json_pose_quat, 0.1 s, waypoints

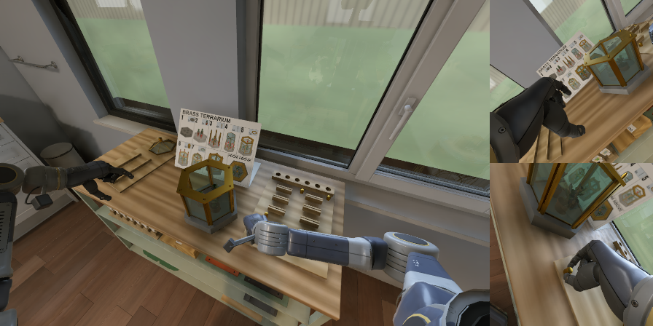R 429 -57 26, 0 0 -100, 98 18 0, 2, tips 15 34 124, 16 60 125, 6 44 72, -10 40 64, -21 39 57. L 552 366 202, 24 -24 -94, -67 66 -34, 51, tips 15 -2 124, 15 -92 125, 6 -44 74, -10 -40 66, -21 -39 60. Base. Camera 118 -7 650, 75 -7 -65, -9 -100 0
{"right": {"position": [0.429, -0.057, 0.026], "rotation": [0.002, 0.640, 0.769, -0.001], "gripper": 0.002, "thumb": [0.015, 0.034, 0.124], "index": [0.016, 0.060, 0.125], "middle": [0.006, 0.044, 0.072], "ring": [-0.010, 0.040, 0.064], "little": [-0.021, 0.039, 0.057]}, "left": {"position": [0.552, 0.366, 0.202], "rotation": [0.064, -0.380, 0.909, -0.161], "gripper": 0.051, "thumb": [0.015, -0.002, 0.124], "index": [0.015, -0.092, 0.125], "middle": [0.006, -0.044, 0.074], "ring": [-0.010, -0.040, 0.066], "little": [-0.021, -0.039, 0.060]}, "base": [0.000, 0.000, 0.000]}

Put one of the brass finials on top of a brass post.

{"right": {"position": [0.429, -0.057, 0.030], "rotation": [0.002, 0.635, 0.772, 0.001], "gripper": 0.000, "thumb": [0.016, 0.047, 0.120], "index": [0.018, 0.048, 0.121], "middle": [0.006, 0.044, 0.068], "ring": [-0.010, 0.040, 0.060], "little": [-0.020, 0.040, 0.054]}, "left": {"position": [0.552, 0.367, 0.202], "ring": [-0.010, -0.040, 0.065]}, "base": [0.000, 0.001, 0.000]}
